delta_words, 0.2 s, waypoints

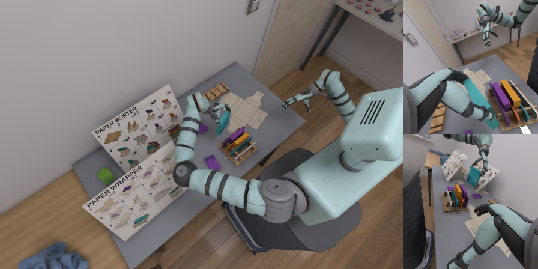R 479 914 600, -4 92 -40, -99 0 12, 81, tips 12 -22 97, 18 100 97, 4 101 99. L 105 872 529, 31 92 -25, -61 -1 -79, 80, tips 21 5 104, 17 -88 103, 3 -87 105. Base. Camera 1107, 1 89 45, 100 -1 0

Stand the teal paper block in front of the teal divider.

R right 0t500500500i500500500m500500500 L right 43 up 6 near 26 cw 5 close 15t497472498i500524503m501522499 B500500500
